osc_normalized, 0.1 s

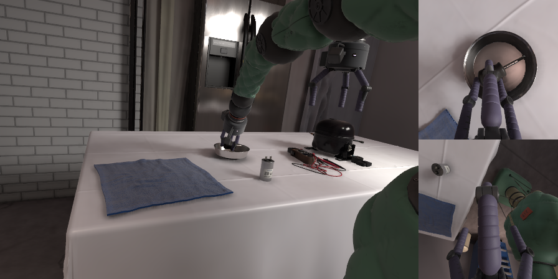R 407 -69 260, 0 0 -100, -50 -87 0, 102. L 840 -18 58, 55 -15 -82, -20 -98 4, 38. Camera -34 449 295, 89 -39 -22, -38 -92 9

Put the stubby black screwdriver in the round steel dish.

[0.000, 0.000, 0.000, 0.000, 0.000, 0.000, -1.00, 0.003, 0.000, -0.001, 0.000, 0.000, 0.000, -0.04]
